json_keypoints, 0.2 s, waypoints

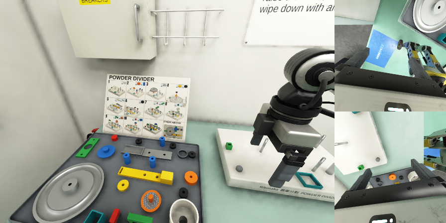R 330 -254 182, 0 0 -100, -96 28 0, 110. L 214 441 198, 0 0 -100, 0 -100 0, 110. Base. Head -4 31. Camera 130 -6 440, 86 -6 -51, -6 -100 0
{"right": {"points": [330.7, -253.7, 302.0, 392.7, -272.3, 181.8, 268.1, -235.3, 182.1]}, "left": {"points": [214.2, 440.4, 317.7, 214.3, 375.6, 197.6, 214.3, 505.6, 197.8]}, "base": [0.0, 0.0, 0.000], "head": [-0.064, 0.533]}

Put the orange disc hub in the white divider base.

{"right": {"points": [330.6, -253.7, 302.0, 392.8, -272.3, 181.9, 268.1, -235.3, 182.0]}, "left": {"points": [213.3, 440.5, 317.7, 213.4, 375.7, 197.6, 213.4, 505.7, 197.8]}, "base": [0.1, 0.0, 0.118]}
